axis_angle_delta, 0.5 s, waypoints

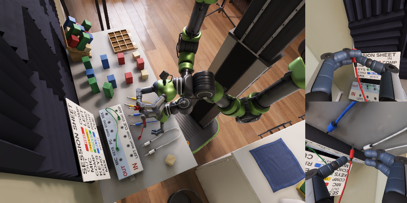R 478 -22 841, 72 12 -68, -42 86 -30, 36, tips 0 -27 129, 12 26 131, -12 26 131. L 548 -20 1226, 100 -1 -3, -2 -96 -29, 0, tips 0 7 126, 12 2 128, -12 -14 132. Base. Camera 679 177 1747, -32 -32 -89, -80 60 7

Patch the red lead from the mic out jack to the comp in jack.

right position: 5.3 0.3 -1.7; rotation: -0.20 -0.98 0.01 5.9; gripper: 2.7; thumb: 0.0 0.3 0.0; index: 0.0 -0.3 0.1; middle: 0.0 -0.3 0.1
left position: 0.0 0.0 0.0; thumb: 0.0 -0.6 -0.4; index: 0.0 0.4 -0.2; middle: 0.0 1.1 -0.6
base: 0.0 0.0 0.0
